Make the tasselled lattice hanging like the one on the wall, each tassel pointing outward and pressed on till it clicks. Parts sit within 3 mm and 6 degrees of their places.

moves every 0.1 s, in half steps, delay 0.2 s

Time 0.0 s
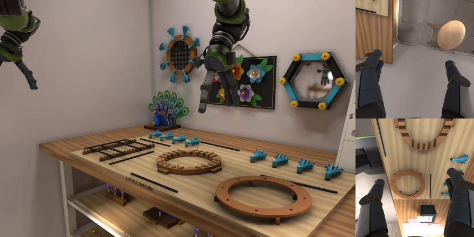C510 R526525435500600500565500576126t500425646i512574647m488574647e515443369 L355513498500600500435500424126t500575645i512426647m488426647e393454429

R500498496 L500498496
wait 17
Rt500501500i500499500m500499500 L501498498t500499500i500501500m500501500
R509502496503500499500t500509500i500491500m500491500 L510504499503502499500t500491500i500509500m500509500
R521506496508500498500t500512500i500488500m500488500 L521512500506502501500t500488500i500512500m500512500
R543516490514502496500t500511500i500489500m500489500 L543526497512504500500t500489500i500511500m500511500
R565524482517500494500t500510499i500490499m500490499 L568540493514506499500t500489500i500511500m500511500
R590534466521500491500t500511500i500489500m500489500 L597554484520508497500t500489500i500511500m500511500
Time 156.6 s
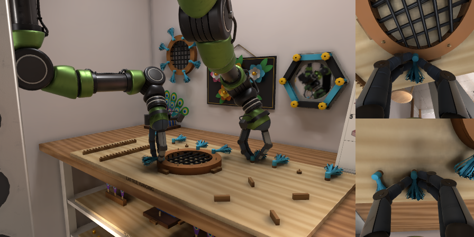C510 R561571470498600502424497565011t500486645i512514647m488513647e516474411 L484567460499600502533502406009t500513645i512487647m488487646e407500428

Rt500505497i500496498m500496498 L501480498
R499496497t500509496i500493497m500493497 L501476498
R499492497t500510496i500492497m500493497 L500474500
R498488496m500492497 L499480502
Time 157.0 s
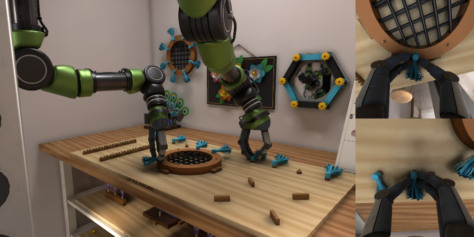C510 R560571470498600502424497565008t500487646i512513647m488511647e516474411 L484566459499600502533502406020t500519645i512482646m488482646e407500428

R498484496 L501484507
R498478499i500491497 L500492516
R498474499 L502498524
R499474497 L503504527
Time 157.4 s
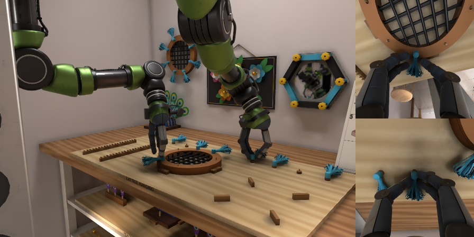C510 R560570470498600502424497565006t500488645i512512647m488511647e515475410 L485562460499600502533502406022t500521645i512481647m488482646e407500428

R499478497 L503506523
R499484497 L502506513
hold
hold
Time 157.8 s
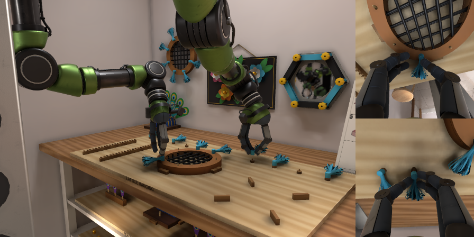C510 R560566470498600502424497565006t500488645i512512647m488511647e514478407 L485562464499600502533502406022t500521645i512481647m488482646e409500429

Lt500499501
L500500500
R500498500
L500504500
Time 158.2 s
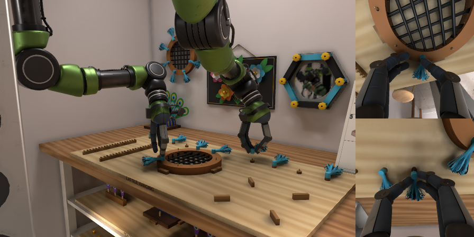C510 R560565470498600502424497565006t500488645i512512647m488511647e514478407 L485563465499600502533502406022t500521645i512481647m488482646e410500430

L500508500
L500516500t500499500
L500522500
L499528502
L498530503
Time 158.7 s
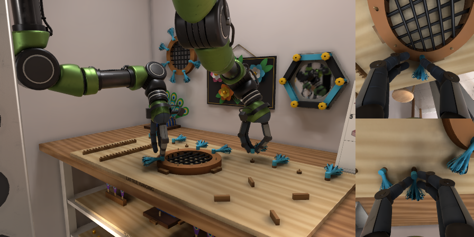C510 R560565470498600503424497565006t500488645i512512647m488511647e514478407 L485563464500600501533501406021t500520645i512481647m488482646e410500430

L498532503
L498534503t500501502
L499534506t500502503
L499534506
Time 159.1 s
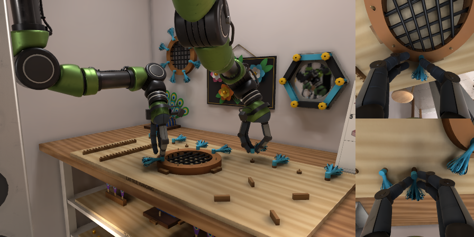C510 R560565470498600503424497565006t500488645i512512647m488511647e514477407 L485564464500600500533500405020t500518643i512481647m488482646e410500430

Lt500503504
Lt500504505
L499530506
L498524508t500505505
R501498503 L497510505510496503500t500506505
R501490503 L497494505513496505500
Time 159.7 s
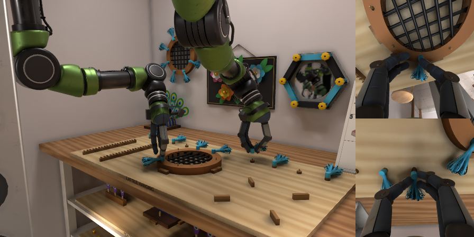C510 R560565470498600503424497565006t500488645i512512647m488511647e514477407 L485564464501600499532499405019t500517644i512481647m488482646e411500430

R499478502500498500500 L499482506519500506500t500505503
R493464501500494500500 L500478509523506508500t500504502
R479460500500484500500 L496478519526518508500
R459464500500472500500 L490482534527534506500t500498498
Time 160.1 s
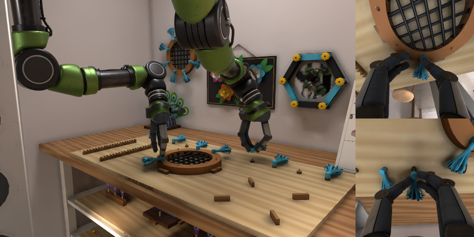C510 R560564470498600502424497565006t500488645i512512647m488511647e514479406 L485562465499600503533504406024t500522648i512481647m488482646e410500430

R434478504500454500500 L485490558528554504500t500497497
R407488509500436500500 L482496584527574501500t500497497
R386496514500420500500 L478500603525588500500
R372500515500408500500 L474500614526596499500
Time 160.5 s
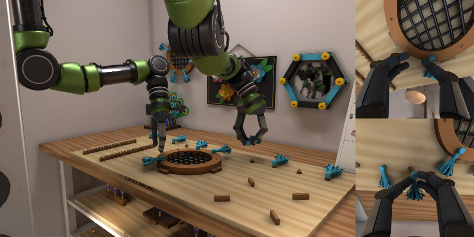C510 R555558471498600502416497554006t500488645i512512647m488511647e509484401 L484560471497598518518518403023t500522647i512481647m488482646e410500430

R363500514500402500500 L474500619523602497500
R359500514500398500500 L473498620517604494500
R359498514500398500500 L472500622509604496500
R359500514502398501500 L473500625504604500500
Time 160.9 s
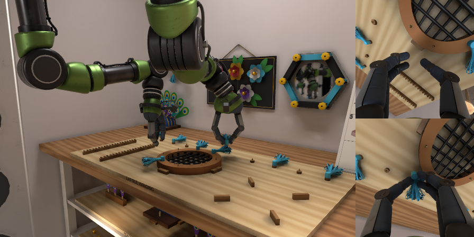C510 R536558473497600500400497509006t500488645i512512647m488511647e499491392 L481560489511595530470532410022t500520645i512481647m488482646e413500433

R360500515502398501500 L474500628498606508500
R360500515502398501500 L475498629494606515500
R363498514502402501500 L476498627493606521500
R369498513502406501500 L476496627493604524500
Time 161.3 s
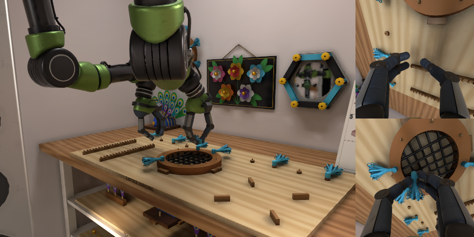C510 R513558476497600498411497454006t500488645i512512647m488511647e491495383 L477560509528593521426536443022t500520645i512481647m488482646e419499441

R386500511502418501500 L476496627498604524500
R406504508501434503500 L479496626501604526500
R433514505501452503500 L479496626506604526500
R460524502499470502500 L481496623509604526500
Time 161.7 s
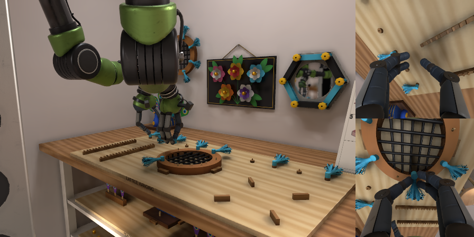C510 R492558479499600498447497415006t500488645i512512647m488511647e487496379 L474560529524597501403524493022t500520645i512481647m488482646e429494458

R479526500500484500500 L481498614512596523500
R491522500 L483500599512584519500
R497516498502498501500 L489506576511568513500
R499510497 L493516553508548507500
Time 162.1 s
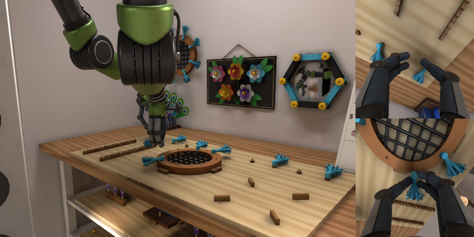C510 R483561480499600497467497406006t500488645i512512647m488511647e486496379 L470560549509599494413511547022t500520645i512481647m488482646e436487471

Rt500508497i500491496 L496522532506530501500
L498522515
L500516504503506499500
L500508500
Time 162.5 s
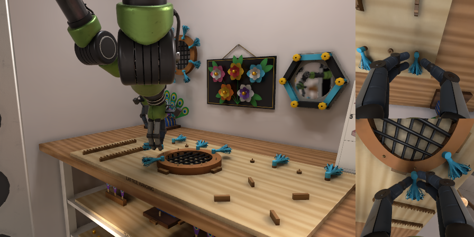C510 R483563480499600497468497405006t500488645i512512647m488511647e486496379 L468562559502600496431504573022t500520645i512481647m488482646e437483476

hold
hold
hold
hold
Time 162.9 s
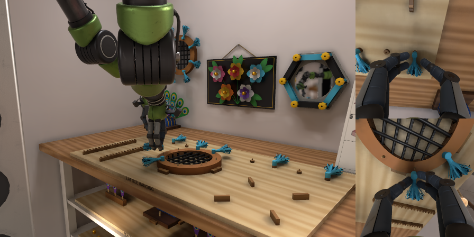C510 R483563480499600497468497405006t500488645i512512646m488511647e486496379 L468564560502600497433504574022t500520645i512481647m488482646e437483477

hold
hold
L500496496
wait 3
R502500497 L503510499
R504502493 L506522501
R508504491 L508530502502500501500
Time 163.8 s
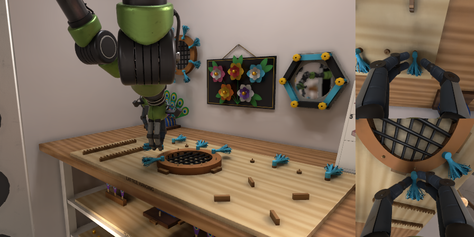C510 R483563480499600497468497405006t500488645i512512646m488511647e486496379 L468564560502600497433504574022t500520645i512481647m488482646e437483476

R509506489 L508530502
R507508492 L504524500
R503510495 L501518498
R502512497
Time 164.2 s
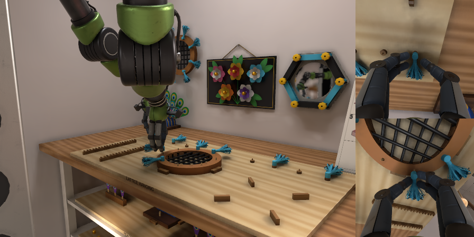C510 R484564478499600497468497405006t500488645i512512646m488511647e486496378 L469569561502600497433503574022t500520645i512481647m488482646e439481479

R499512497
hold
hold
hold
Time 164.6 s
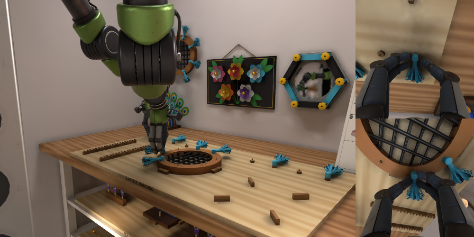C510 R484566478499600497468497405006t500488645i512512646m488511647e486496378 L469571561502600498433503574022t500520645i512481647m488482646e440479481

hold
R501500498t500506498i500493498m500495498 L501498498t500496500i500504500m500503500
Rt500502499i500498499m500498499 Lt500495500i500505500m500504500
Rt500499500i500501500m500501500 Li500505500
Rt500498500i500502500m500502500 Lt500495500i500505500m500504500
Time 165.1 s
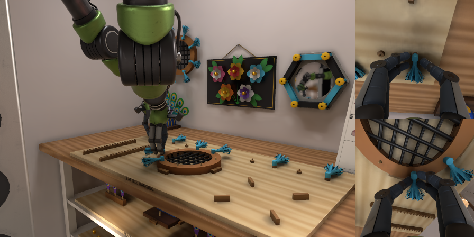C510 R484567478499600497468497405007t500488645i512512647m488511647e486496378 L469571561502600498433503574019t500518645i512483647m488483646e440479481

R499498497t500497500i500503500m500503500 L501496498t500495500i500505500m500504500
R499494497t500495500i500504500m500504500 Lt500495500i500505500
R499488497t500493500i500505500m500506500 Lt500501500i500501500m500504501
R499480497t500495500 Lt500498499i500503499m500501500
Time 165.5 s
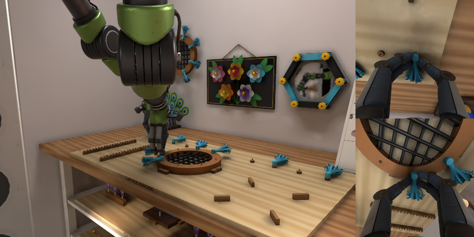C510 R484567478499600497468497405012t500485645i512515647m488513647e486496378 L470571561502600498433503574009t500513646i512488647m488487646e440479481

R501476498t500498500i500502500 L499494497t500494497i500505497m500503498
R500474496 L499492497t500490496i500508497m500505497
R501478494 L499488497t500490496i500508497
R502484488 L499482497m500505498
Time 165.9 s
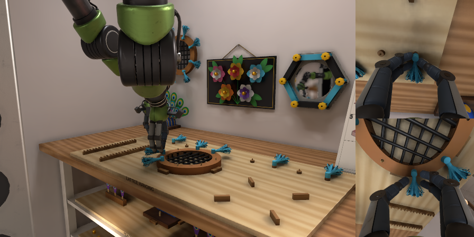C510 R484564478499600497468497405022t500480645i512519647m488518647e486496377 L470571561502600498433503574007t500512645i512488647m488488646e440479481

R505492480 L499478497i500509497
R505498471 L500474496
R505504471 L500474496
R505506475 L499476497
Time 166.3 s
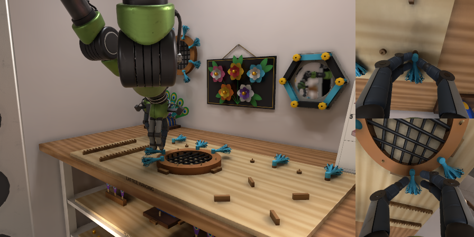C510 R484562477499600498468497405022t500480645i512519647m488519647e487497376 L470569561502600498433503574006t500511645i512488647m488488646e440480480

R504506481 L499484497
hold
hold
hold
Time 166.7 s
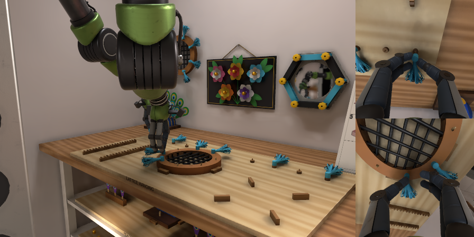C510 R485563473499600498468497405022t500480645i512519647m488519647e487498372 L470565561502600498433503574006t500511645i512488647m488488646e439481478

R499504497
R499510497
R499518497
R500524496t500499501
R500528496497500501500
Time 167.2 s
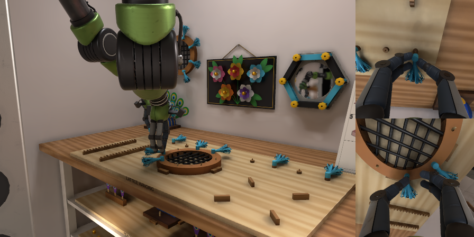C510 R485563473499600498468498405021t500481645i512519647m488519647e487498371 L470565561502600498433503574006t500511645i512488647m488488646e439481478

R499530493t500497502
R499532490t500496503
R500532488t500494504
R498532487t500492504
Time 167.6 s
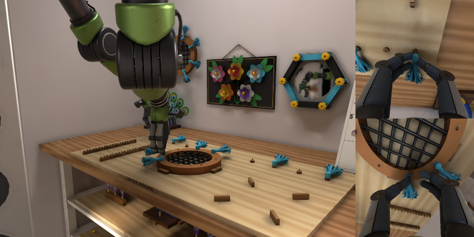C510 R485564474499600500468499405017t500484643i512519647m488519647e487497372 L470565561502600498433503574006t500511645i512488647m488488646e439481479

Rt500490505
Rt500489505
Rt500488505
R499524486t500487506
R499516486t500486506 L500498500
R498500487t500485506 L500490500
R500484488495502502500t500485505 L501482498
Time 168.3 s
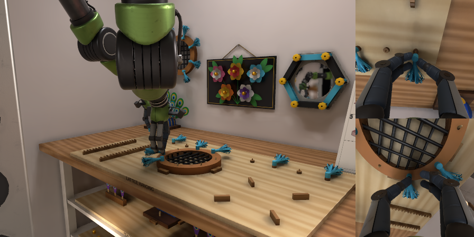C510 R485564474499600500468500405017t500485643i512519647m488519647e487498372 L470565561502600498433503574006t500511645i512488647m488488646e439481479

R509478492495506502500t500486504 L502468492500502500500
R525476493497516501500 L507458483500506500500
R549478491497532501500t500505498 L516460461500516500500
R574488482500548500500t500510497 L524470433500530500500
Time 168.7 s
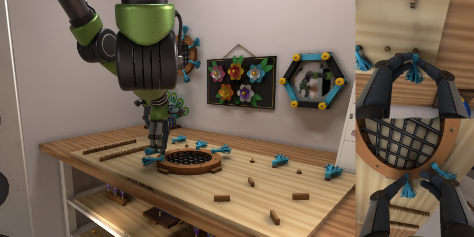C510 R486562473499600498467498406030t500472649i512519647m488519647e487498371 L470563561502600498433503575006t500511645i512488647m488488646e438482477

R608494476500568500500t500509497 L537484402500546500500
R635498473500586500500t500505498 L550492375500558500500
R653498470500598500500 L557496355500568500500
R663498468498604499500 L561498344500572500500t500493497i500509496
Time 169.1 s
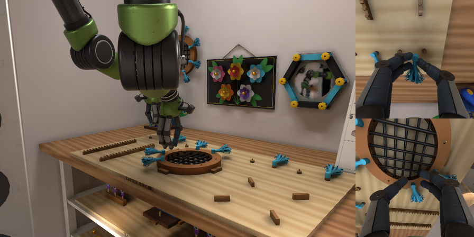C510 R496560471498600497446497416024t500478647i512519647m488519647e488498371 L473558553502600497444503583006t500511645i512488647m488488646e435488468

R666498468499606497500 L564498339500576500500
R667498468499606497500 L565500337501576498500
R667498468499606497500 L563500336498578499500
R667498468499606497500 L563500336498578499500
